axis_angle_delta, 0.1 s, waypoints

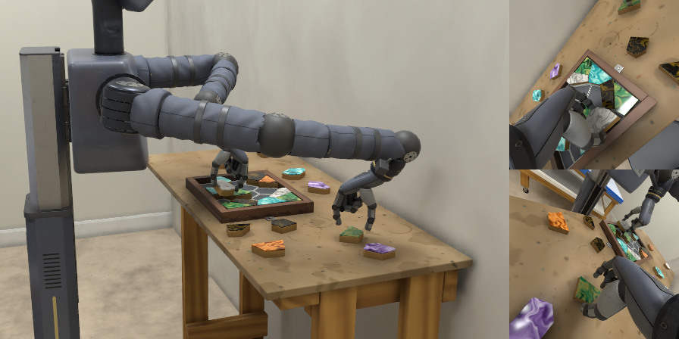R 582 -299 44, 0 0 -100, -74 67 0, 38, tips 15 10 124, 15 83 126, 6 43 74, -10 40 66, -21 39 60. L 340 -9 66, -26 6 -96, -96 5 26, 31, tips 15 -15 124, 15 -76 125, 6 -44 65, -10 -41 57, -22 -41 52. Base. Camera -54 -1759 623, 25 93 -28, 97 -26 1

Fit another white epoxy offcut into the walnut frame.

right position: 0.1 0.1 -0.2; rotation: -0.12 -0.84 0.52 0.4; gripper: 3.2; thumb: 0.0 0.4 0.0; index: 0.0 -0.5 0.0; middle: 0.0 0.0 0.0; ring: 0.0 0.0 0.0; little: 0.0 0.1 -0.1
left position: 0.1 0.0 -0.2; gripper: 1.5; thumb: 0.1 -0.8 -0.1; index: 0.1 0.8 -0.1; middle: 0.0 0.0 0.0; ring: 0.1 0.1 0.0; little: 0.0 0.0 0.0
base: 0.0 0.0 0.0
